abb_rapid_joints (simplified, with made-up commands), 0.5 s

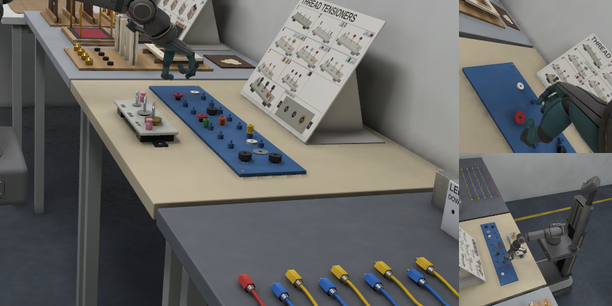R joints 104 -49 100 96 71 45 -36, 555 187 57, 4 1 -100, 97 22 4, 20, tips 13 17 90, 14 62 91, 6 36 62. Torso joints 438. Base. Camera 35 -1536 470, 34 89 -31, 94 -33 8
MoveAbsJ [103.8,-48.7,99.6,95.8,71.4,44.8,-35.9], v10, fine, tool0;
g_MoveTo 19.8;
Set_thumb [13.3,16.8,90.0];
Set_index [13.6,62.2,91.4];
Set_middle [5.6,36.1,62.2];
Set_torso [438.5];
Set_base [0.0,0.0,0.0];

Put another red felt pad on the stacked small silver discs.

MoveAbsJ [105.6,-50.0,104.7,98.4,76.1,39.9,-40.3], v80, fine, tool0;
g_MoveTo 20.2;
Set_thumb [13.4,15.9,90.5];
Set_index [13.5,62.9,91.7];
Set_middle [5.6,37.0,61.4];
Set_base [0.0,-0.1,0.0];
